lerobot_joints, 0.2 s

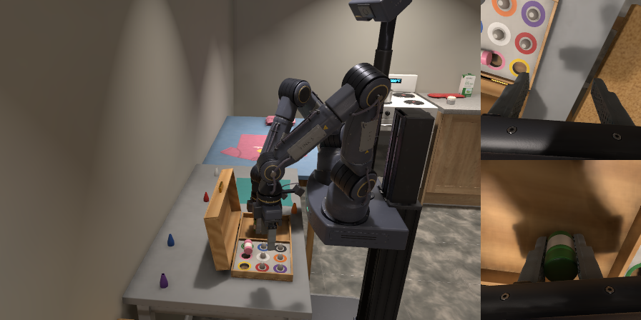R joints -52 66 -15 102 -6 24 35, 365 92 25, 7 2 -100, -26 96 0, 28. L joints 34 7 7 120 -26 47 5, 320 380 182, 0 0 -100, -26 97 0, 70. Torso joints 578. Base. Camera 311 1249 783, 9 -92 -38, -99 -10 0
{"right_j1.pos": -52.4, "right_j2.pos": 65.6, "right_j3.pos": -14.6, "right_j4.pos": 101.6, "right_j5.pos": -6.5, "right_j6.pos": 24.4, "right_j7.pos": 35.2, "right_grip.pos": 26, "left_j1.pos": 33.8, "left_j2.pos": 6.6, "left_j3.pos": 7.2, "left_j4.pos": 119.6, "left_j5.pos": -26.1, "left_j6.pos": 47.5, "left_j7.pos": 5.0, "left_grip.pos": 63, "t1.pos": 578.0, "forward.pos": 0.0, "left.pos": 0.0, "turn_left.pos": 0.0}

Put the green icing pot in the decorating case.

{"right_j1.pos": -52.2, "right_j2.pos": 66.5, "right_j3.pos": -14.5, "right_j4.pos": 101.3, "right_j5.pos": -6.5, "right_j6.pos": 23.9, "right_j7.pos": 35.2, "right_grip.pos": 35, "left_j1.pos": 33.8, "left_j2.pos": 6.6, "left_j3.pos": 7.1, "left_j4.pos": 119.7, "left_j5.pos": -26.1, "left_j6.pos": 47.4, "left_j7.pos": 5.0, "left_grip.pos": 63, "t1.pos": 578.1, "forward.pos": 0.0, "left.pos": 0.0, "turn_left.pos": 0.0}
